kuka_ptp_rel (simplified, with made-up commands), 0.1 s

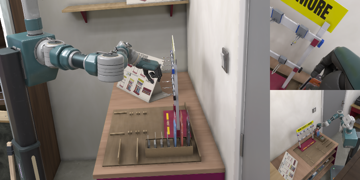R joints 87 84 -93 134 36 -82 99, 470 -337 353, 25 -3 -97, 73 -65 21, 6, tips 15 31 125, 16 62 126, 6 43 74, -10 40 66, -21 39 59. Torso joints 847. Base. Camera -526 -1498 903, 56 75 -36, 78 -62 -8

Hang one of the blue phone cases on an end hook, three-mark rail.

PTP_REL {A1 -2.56, A2 2.45, A3 -1.74, A4 -0.71, A5 -4.73, A6 3.87, A7 2.25}
GRIP(2.4)
SET_thumb({thumb_x 0.0, thumb_y 6.4, thumb_z -1.0})
SET_index({index_x 1.2, index_y -5.2, index_z -0.8})
SET_middle({middle_x 0.1, middle_y -0.1, middle_z -1.4})
